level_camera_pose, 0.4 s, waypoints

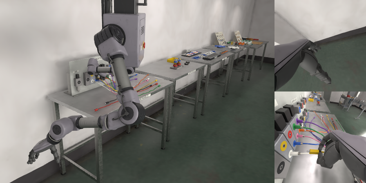R -317 622 1897, -28 90 34, 86 7 51, 0, tips 14 35 109, 21 52 110, 5 44 69, -12 41 61, -27 38 55. L -418 700 892, 0 100 0, 99 0 -14, 96, tips 15 12 123, 26 -105 124, 5 -106 125, -16 -106 122, -40 -102 103. Base. Camera 764, 1 36 93, 100 -2 0
R421656724472590534586507551000t500500500i500500500m500500500r500500500l500500500 L395675473500600500599500486096t500500500i500500500m500500500r500500500l500500500 B500500500

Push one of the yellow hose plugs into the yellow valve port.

R416656733t502505498i500495497m500500499l500500499 L396675473500600500599500486096
